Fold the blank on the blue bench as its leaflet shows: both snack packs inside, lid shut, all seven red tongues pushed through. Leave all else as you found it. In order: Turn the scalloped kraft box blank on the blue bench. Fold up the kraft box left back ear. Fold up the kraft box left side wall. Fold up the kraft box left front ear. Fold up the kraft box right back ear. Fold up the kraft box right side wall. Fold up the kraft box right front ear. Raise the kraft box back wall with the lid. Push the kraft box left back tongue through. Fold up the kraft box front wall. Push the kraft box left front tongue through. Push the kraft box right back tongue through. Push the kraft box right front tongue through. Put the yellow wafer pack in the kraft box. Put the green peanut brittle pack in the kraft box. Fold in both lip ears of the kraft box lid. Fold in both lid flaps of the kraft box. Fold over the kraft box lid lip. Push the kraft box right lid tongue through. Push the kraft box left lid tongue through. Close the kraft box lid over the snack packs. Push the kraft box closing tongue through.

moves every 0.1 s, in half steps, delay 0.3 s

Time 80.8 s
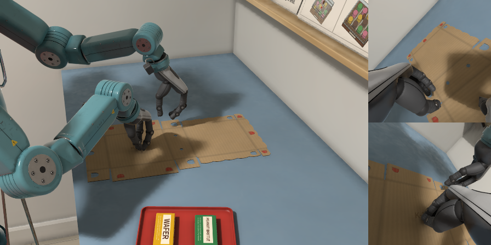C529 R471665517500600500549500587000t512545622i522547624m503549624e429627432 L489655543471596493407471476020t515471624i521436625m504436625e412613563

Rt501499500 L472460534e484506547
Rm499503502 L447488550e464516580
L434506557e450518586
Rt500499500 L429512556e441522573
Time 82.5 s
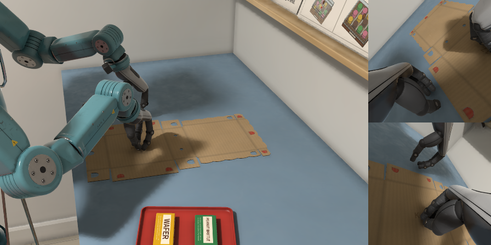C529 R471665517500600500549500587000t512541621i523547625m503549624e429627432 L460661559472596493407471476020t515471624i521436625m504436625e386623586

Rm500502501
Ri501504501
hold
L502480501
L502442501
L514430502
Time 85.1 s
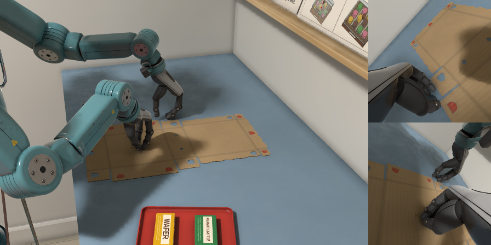C529 R470665517500600500549500587000t512542622i522548624m503549624e429627432 L485664560471596493407471479020t515471624i521437625m504436625e406614576

L503496487
Ri501502501 L502488491i500498501
L502480491
Rt501506498i500499500m500500501 L502478488
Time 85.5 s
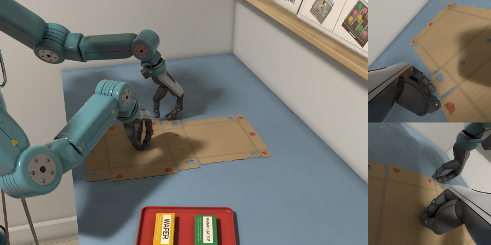C529 R470665517500600500549500587000t512541622i522548624m503549624e429627432 L486664558471596494407471478020t515471624i521436625m504436625e406614575

Rt503517493i499492496m501496498 L504474483i501500500
Rt505527487i498486492m501493496 L505472478
Rt505526487m501493496 L507472477
Rt505524488i497487493 L506472474i501501500
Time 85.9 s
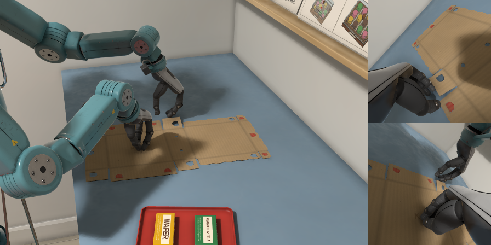C529 R471665517500600500549500587000t512542622i522546624m503548624e429627432 L486660557471596494407471478021t515471624i520434626m504436625e407613575

Ri500486493 L506480468i501501500
Rt507523489 L508488465
Rt507523489m502492496 L508498465
Rt506522489m502493497 L508506462
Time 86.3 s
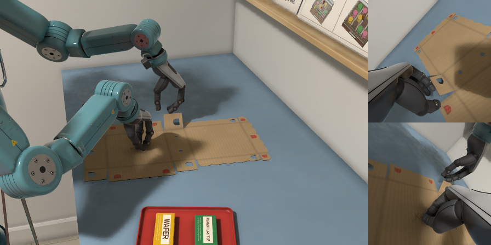C529 R470665517500600500549500587000t511547621i519545623m503549624e429627432 L487654552472596493407471479021t515471624i521435626m504436625e409612573

Rt505516492i500491495m501495498 L508514465
Rt503508496i502496499m500498500 L509516468i500499500
Rt502500499i503501501m500501501 L508524472
Rt502496500i504505502m500503502 L507522477i500499500
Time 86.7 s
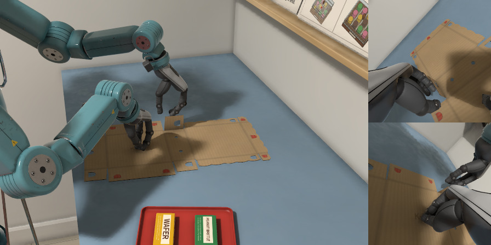C529 R470665517500600500549500587000t512547621i520545623m503549624e429627432 L489654544471596493407471479020t515471624i522437625m504436625e412611568

Ri502505502 L502486491e506492502
Rt501497500m499504503 L495452509i500499500
Rt501497500i502506502 L472460534
L449488551
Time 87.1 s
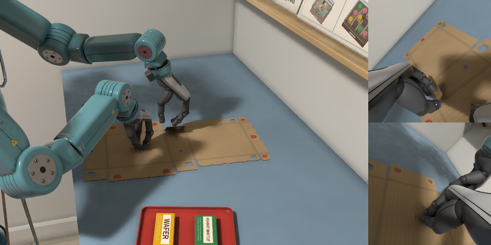C529 R470665517500600500549500587000t512544621i522545624m503549624e429627432 L490658539471596493407470479020t515471624i522436625m504436625e413611563

L437506559e448524574
L432510558e445516577
Ri502505502 L432518552e439520566
L430528546
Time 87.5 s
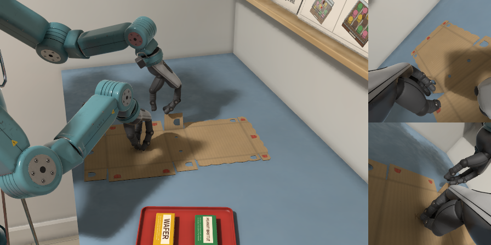C529 R470665517500600500549500587000t512542620i523546624m503548624e429627432 L483651546472596493407471479021t515471624i522435625m504436625e410613571

L433540535
L439546522
L463532510
hold
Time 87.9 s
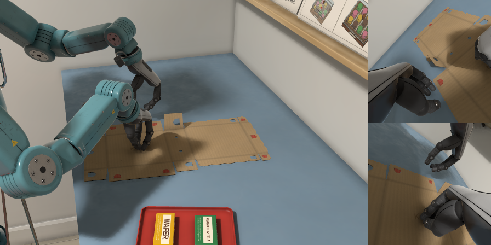C529 R471665517500600500549500587000t513542620i523546624m503548624e429627432 L470654555472596493407471479021t515471624i522435625m504436625e396617585

hold
hold
hold
L506508500500502500500
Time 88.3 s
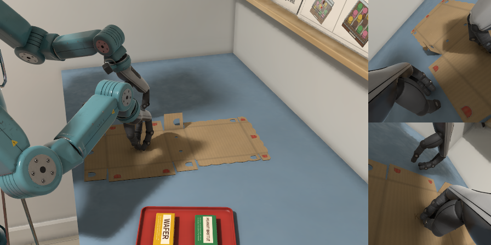C529 R471665517500600500549500587000t513542620i523547624m503548624e429627432 L461661558472596493407471479021t515471624i522435625m504436625e388620589

L508516499500506500500
L510518498500506500500
L511516496502506501500
L508510494
L505504491500502500500
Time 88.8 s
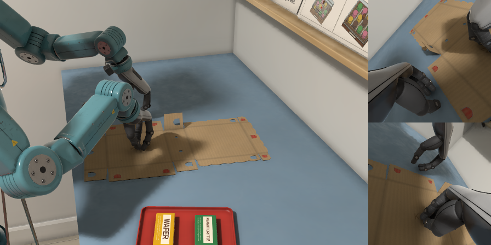C529 R471665517500600500549500587000t513542620i523547624m503548624e429627432 L462662558471596494406471480021t515471624i522435625m504436625e388620588

L501502490
L502502488
L502502488i499499500
L502502486
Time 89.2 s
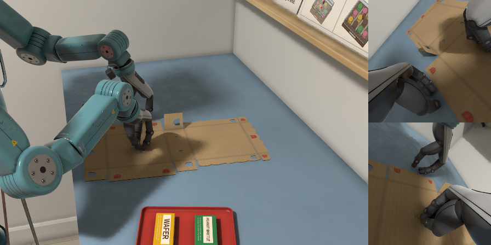C529 R471665517500600500549500587000t513542620i523547624m503548624e429627432 L463664557471596495406470483020t515471624i521436625m504436625e390620587

L502494486
L502484488i501499501
L503476487
L503472484
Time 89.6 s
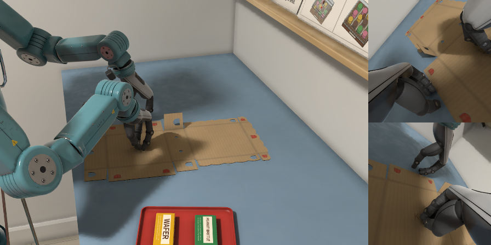C529 R471665517500600500549500587000t513542621i523546624m503548624e429627432 L464664556471596496406470482020t515471624i520437625m504436625e390621586

L505470478
Rm499504502 L505468475i502500500
L505468470
L506470465
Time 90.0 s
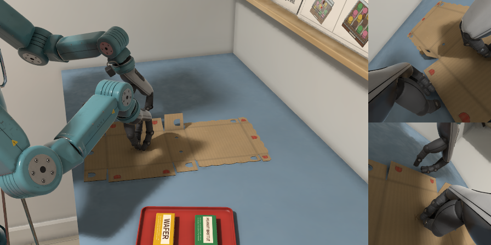C529 R471665517500600500549500587000t513542621i523546624m503548624e429627432 L464660554471596496406470482021t515471624i519435626m504436625e392620586

L504476461i503498501
L504484459
L505494457
L506504455i501497501
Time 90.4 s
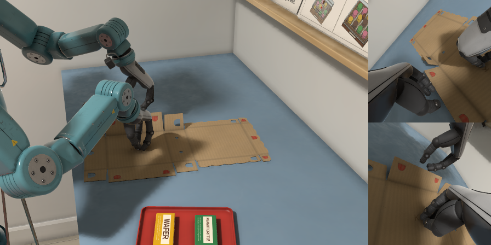C529 R471665517500600500549500587000t513542621i523546624m503548624e429627432 L465653550471596496406471482020t515471624i520437625m504436625e395619584

L505512457
L503514463
L499490486i500496501
L491466511i500496501
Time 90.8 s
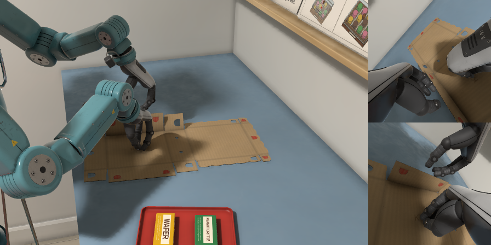C529 R471665517500600500549500587000t513542621i523546624m503548624e429627432 L467650541472596495406471483019t515471624i522438625m504436625e400618578

L455470525i499498500
Rm499503502 L417490530i499501499e444516547
L399506530i499502499e426522553
Rm500503502 L396514530
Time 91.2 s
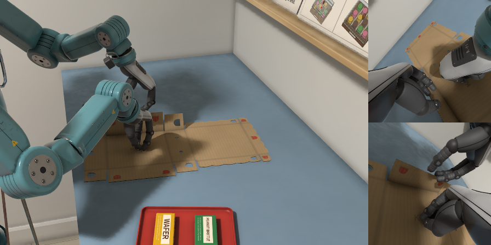C529 R471665517500600500549500587000t513542621i523546624m503548624e429627432 L466647537471596495406471483021t515471624i522434626m504436625e401618576

L400528531
L406542533
L424562528
L448570519
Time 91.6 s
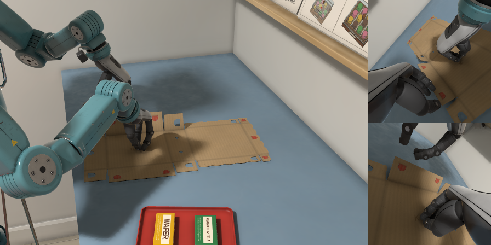C529 R471665517500600500549500587000t513541621i523546624m503548624e429627432 L447647543472596495406471483021t515471624i521435625m504436625e387622586

L473550511
hold
L500502500
hold
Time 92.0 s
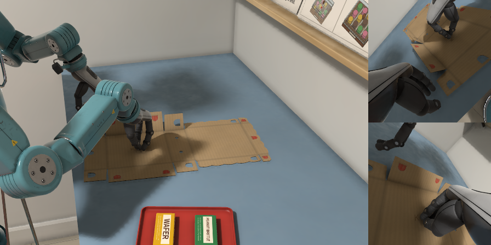C529 R471665517500600500549500587000t513541621i523547624m503548624e429627432 L431658549471596495406471483021t515471624i521435625m504436625e368624593

hold
L503514497
L505526494
L502522491
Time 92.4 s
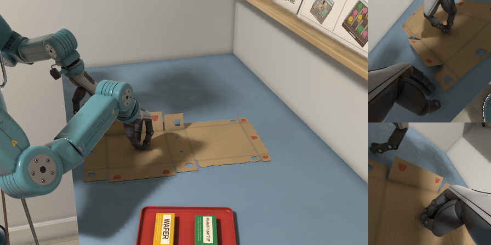C529 R471665517500600500549500587000t513541621i523547624m503548624e429627432 L429661549471596495406470483021t515471624i521435625m504436625e366624594

L501508490
L502502488
L503502490
L503502490
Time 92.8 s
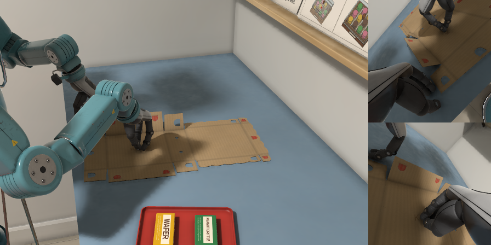C529 R471665517500600500549500587000t513541621i523547624m503548624e429627432 L430664548471596495406470483020t515471624i521436625m504436625e366625593

L502500488
L502494488497502500500
L502486491i501497501
Rm500502501 L502480494
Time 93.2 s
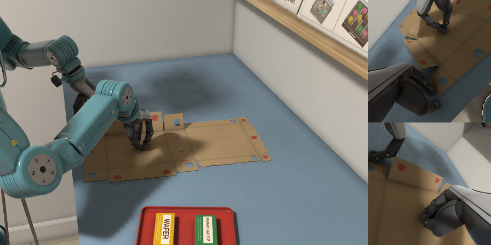C529 R471665517500600500549500587000t513541621i523546624m503548624e429627432 L430664546471596495406470483020t515471624i521437625m504436625e367626591

L503476490
L506474484i501497501
L505472478
L505472475i501495501
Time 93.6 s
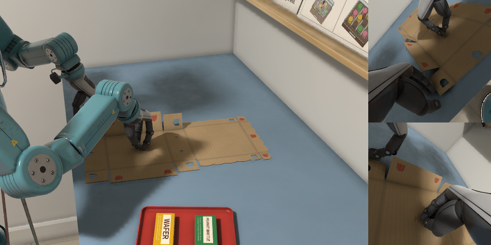C529 R471665517500600500549500587000t513541621i523546624m503548624e429627432 L430661545471595495406470484020t515471624i521437625m504436625e368626590

L505474475
L507480470
L506488465
L507496464
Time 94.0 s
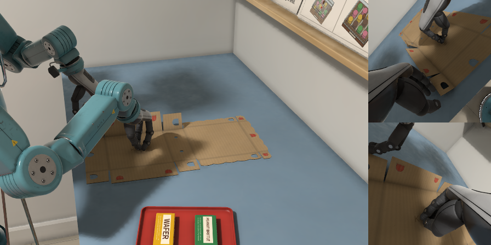C529 R471665517500600500549500587000t513541621i523546624m503549624e429627432 L431655541471595495406470484020t515471624i521436625m504436625e372627588

L505506463
L507512464
L506516468
L505522473i500501500
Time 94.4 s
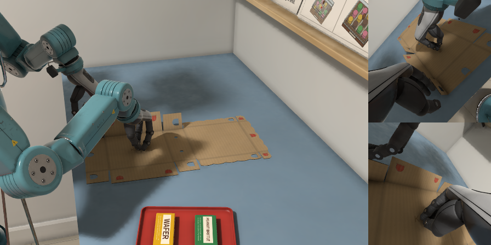C529 R471665517500600500549500587000t513541621i523546624m503548624e429627432 L432653533471595495406470484021t515471624i521434626m504436625e377628582

L504520477
L502486491e514496496
L503452505500504497500i500501500
L517454514501520490500i500501500
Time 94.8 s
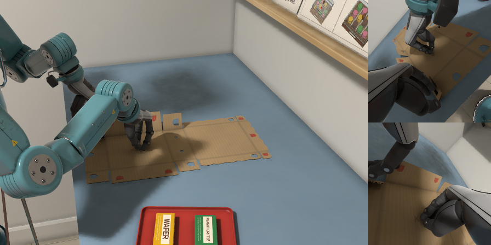C529 R471665517500600500549500587000t513541621i523546624m503548624e429627432 L433657527471595495406470484021t515471624i522434626m504436625e379630577

L531478519500536484500
L540490521500544482500
L539492520500544482500
L524494512499528489500
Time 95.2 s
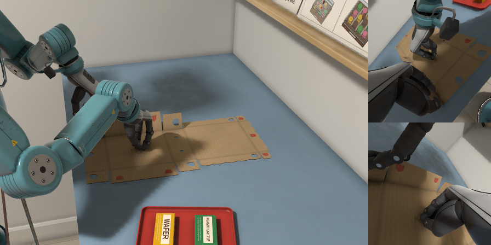C529 R471665517500600500549500587000t513541621i523546624m503549624e429627432 L436650528475597498403475493021t515471624i521435626m504436625e383628578

Rm500501501
hold
hold
R497496500t500498501i501506502m499503501 Lt500495500i500506500m500505500
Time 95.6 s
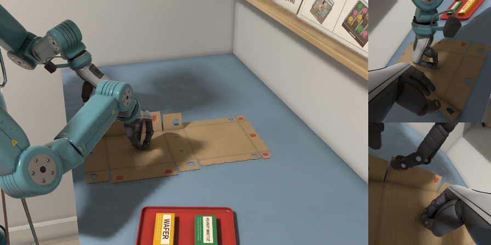C529 R471665517500600500549500587000t513541621i523546624m503549624e429627432 L442648531485599503403485518021t515471624i521435626m504436625e383624587

R500480497499504502500t500493501i502511503m499508501
R514470483496518505500t500487502i501514502m500510501 Lt500495500i500507500m500505500
R530470468494536508500t500488502i500512501m500513501 L504502498498502499500t500496500i500507500m500506500
R538470461492544509500t501492501i499511500m501509500 L523506491498514496500t500496500i500507500m500505500
R539470460491546508500t501497501i499505499 L544512485496526492500t500496500i500507499m500506500
